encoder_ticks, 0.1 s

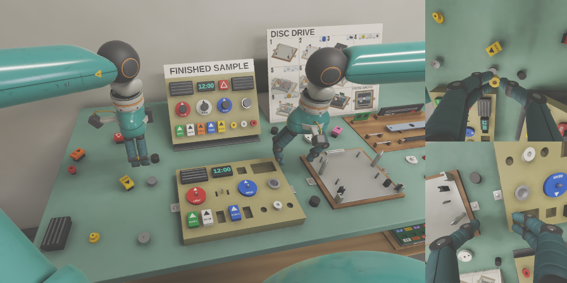R joints 133 70 -89 117 108 -83 -7, 450 -141 884, -1 0 -100, 17 99 0, 55, tips 0 -37 146, 12 35 146, -12 36 147. L joints 146 77 -109 106 -68 79 50, 508 231 898, 0 1 -100, 100 -2 0, 8, tips 0 13 145, 12 -12 146, -12 -12 146. Torso joints 337. Base. Camera 69 153 1319, 73 -16 -67, -20 -98 1
3565,2847,1038,3380,3276,1105,1969,55,0,-37,146,12,35,146,-12,36,147,3709,2930,804,3255,1279,2945,2622,8,0,13,145,12,-12,146,-12,-12,146,337,0,0,2048

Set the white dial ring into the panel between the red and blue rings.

3537,2887,1034,3299,3259,1088,1818,57,0,-37,146,12,36,146,-12,36,146,3736,2877,810,3325,1297,2914,2737,0,0,6,142,12,-6,143,-12,-5,144,337,0,0,2048
